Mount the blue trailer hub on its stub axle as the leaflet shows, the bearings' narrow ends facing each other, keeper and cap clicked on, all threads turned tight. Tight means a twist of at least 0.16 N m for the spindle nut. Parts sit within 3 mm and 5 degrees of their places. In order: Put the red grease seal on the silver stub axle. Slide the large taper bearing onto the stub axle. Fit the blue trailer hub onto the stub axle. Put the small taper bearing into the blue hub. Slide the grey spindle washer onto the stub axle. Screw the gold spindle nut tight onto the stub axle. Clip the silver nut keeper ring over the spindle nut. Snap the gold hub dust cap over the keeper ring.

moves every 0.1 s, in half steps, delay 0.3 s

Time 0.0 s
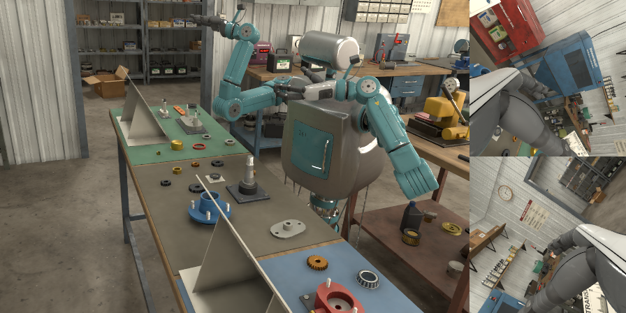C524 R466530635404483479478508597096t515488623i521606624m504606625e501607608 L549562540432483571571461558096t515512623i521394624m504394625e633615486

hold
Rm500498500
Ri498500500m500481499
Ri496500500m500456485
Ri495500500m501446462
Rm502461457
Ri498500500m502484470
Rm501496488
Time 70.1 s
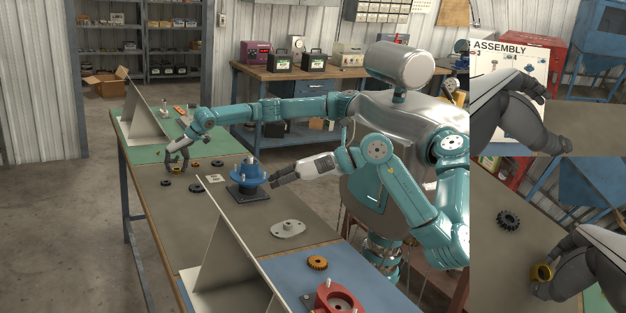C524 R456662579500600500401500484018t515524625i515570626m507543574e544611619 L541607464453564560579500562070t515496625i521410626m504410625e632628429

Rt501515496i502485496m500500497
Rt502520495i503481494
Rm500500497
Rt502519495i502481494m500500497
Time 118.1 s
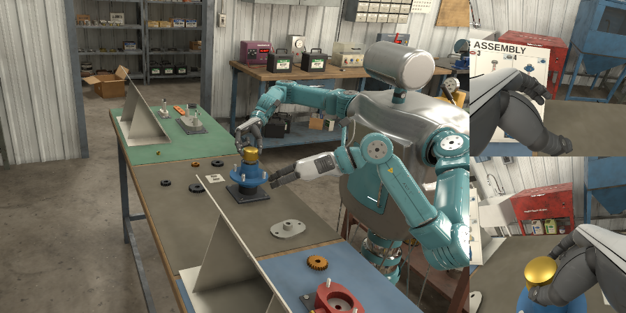C524 R522627546520563425403500474028t514516624i514574625m507545563e562601657 L541607464453564560579500562070t515496625i521410626m504410625e632628429

hold
hold
R500500500
hold
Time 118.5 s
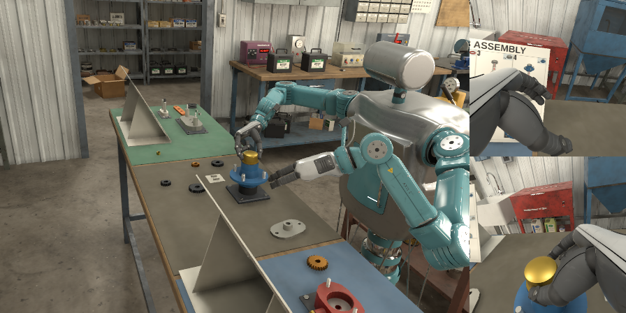C524 R523630546520563425403500474028t514516624i514574625m507545563e562602657 L541607464453564560579500562070t515496625i521410626m504410625e632628429

hold
R500508500
R500514500
R500520500
R500524500
R500522500
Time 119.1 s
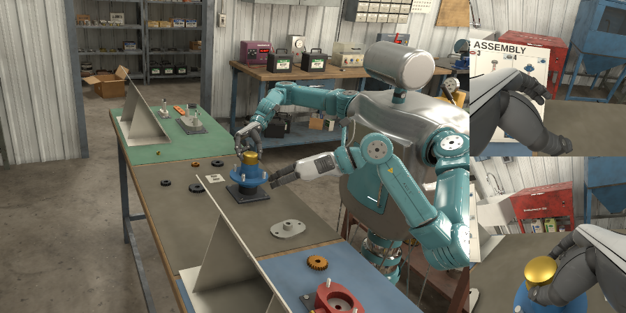C524 R522631546520563425403500474028t514516624i515574625m507545563e562603657 L541607464453564560579500562070t515496625i521410626m504410625e632628429

R500520500
hold
hold
hold
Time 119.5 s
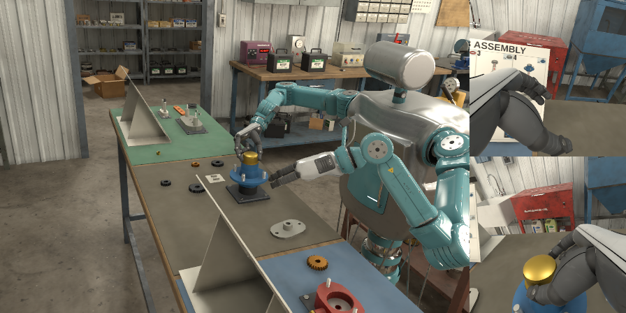C524 R522632547520562424403499474028t517516624i515574625m507545563e563603658 L541607464453564560579500562070t515496625i521410626m504410625e632628429

R500508498
R500500498
R500494498
R500488500
R500488500
hold
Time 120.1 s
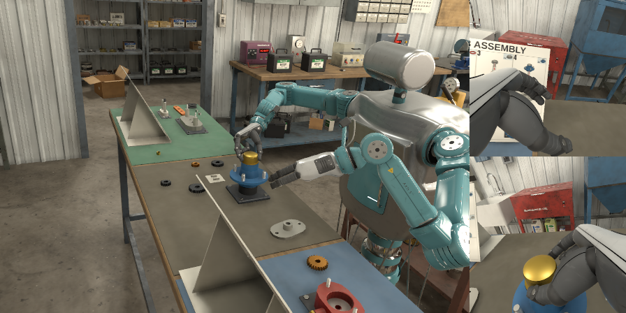C524 R522632547520563425403500474028t516516624i515574625m507545563e562603657 L541607464453564560579500562070t515496625i521410626m504410625e632628429

hold
hold
Rt502517497i503483497
Rt501506499i501494499
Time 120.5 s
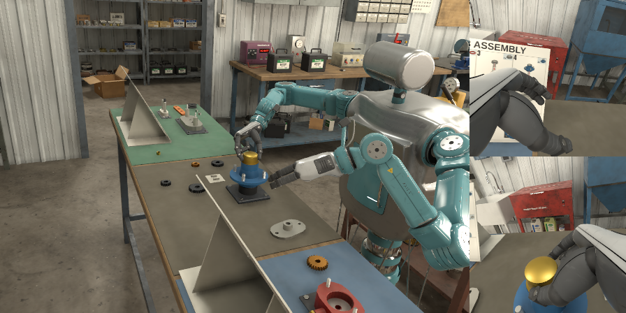C524 R522631546520563425403501475028t513516624i514574625m507545563e562603657 L541607464453564560579500562070t515496625i521410626m504410625e632628429

Rt500499500i500501500
Rt501499500
Rt501499500i500502500
Rt501498500i500502500
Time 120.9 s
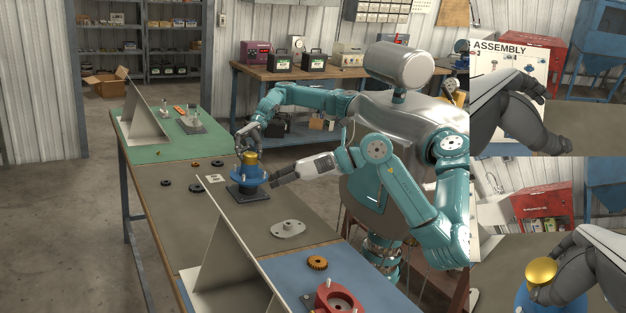C524 R522630546520563425403501475029t512516624i514575625m507545563e562603657 L541607464453564560579500562070t515496625i521410626m504410625e632628429

Rt501496500i500505500m500500501
Rt502495500i501507500m500499505
Rt502497500i501505500m500498507
Rt502499500m500499507
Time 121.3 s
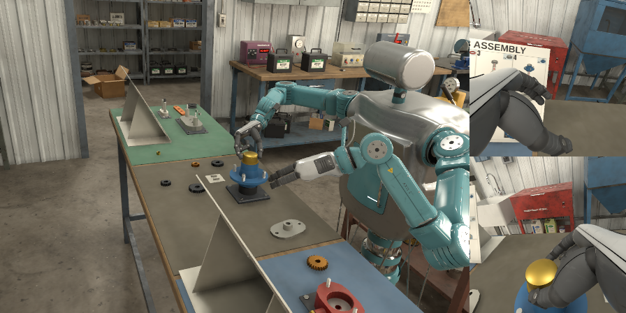C524 R522630546520563425403500474033t512513624i514578625m507545563e562603657 L541607464453564560579500562070t515496625i521410626m504410625e632628429

Rm500500506
hold
Rt500501500
Rm500500501
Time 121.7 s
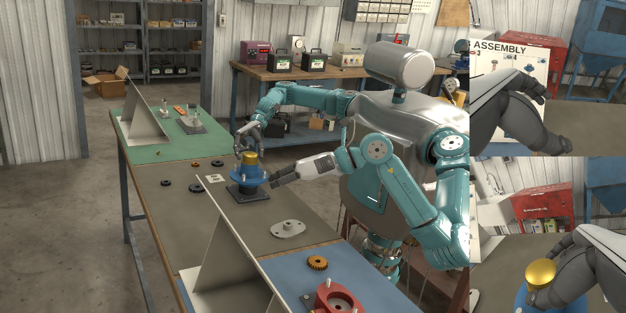C524 R522630547520563425403500474039t515509624i515584625m507543571e562603657 L541607464453564560579500562070t515496625i521410626m504410625e632628429

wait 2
R495484522t500498500i500503500
R489464543t500497500
R483448561t500492500i500508500
R483442568t500488500i500511500
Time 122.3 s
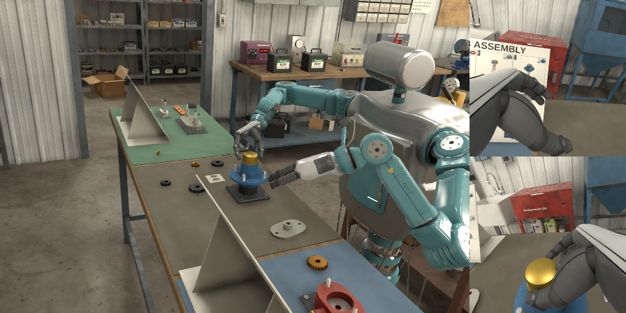C524 R522630547520563425403500474038t515510624i515584625m507543574e562603657 L541607464453564560579500562070t515496625i521410626m504410625e632628429

R480436574
R480436576i501504500
R483444568
R487456552
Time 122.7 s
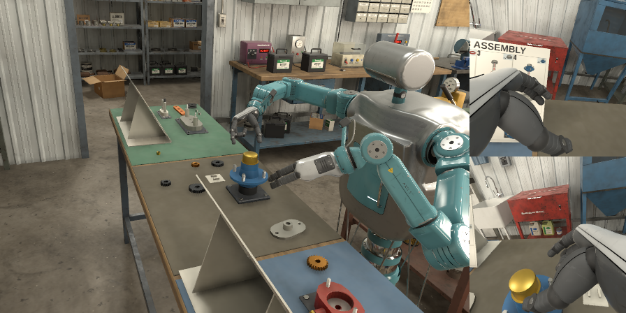C524 R519619560520563425403500475054t515500624i514594625m507543574e569599664 L541607464453564560579500562070t515496625i521410626m504410625e632628429

R492476528
hold
hold
R500500500
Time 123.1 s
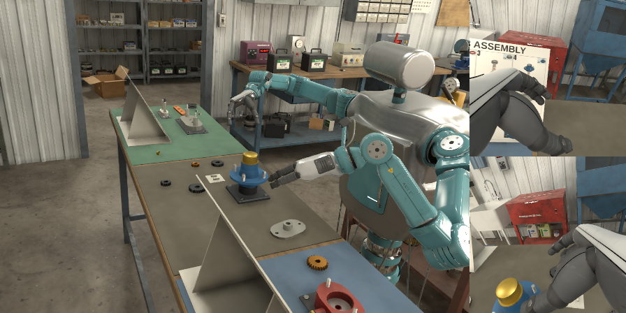C524 R516608572520563425403500474058t515496624i515596625m507543574e576596669 L541607464453564560579500562070t515496625i521410626m504410625e632628429

hold
hold
hold
hold
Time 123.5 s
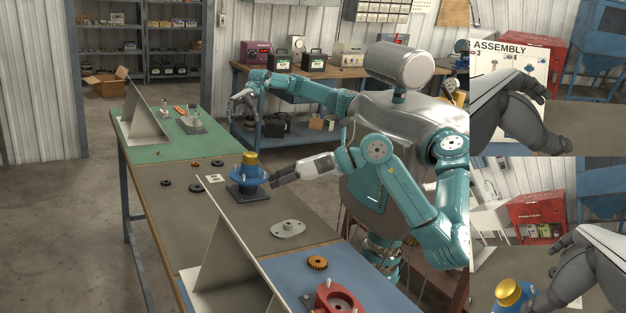C524 R516608573520563425403500474058t515496624i515596625m507543574e576596669 L541607464453564560579500562070t515496625i521410626m504410625e632628429

hold
hold
hold
hold
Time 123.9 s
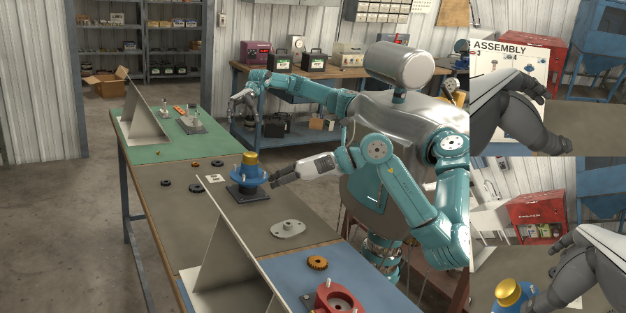C524 R516608573520563425403500474058t515496624i515596625m507543574e576596669 L541607464453564560579500562070t515496625i521410626m504410625e632628429

done
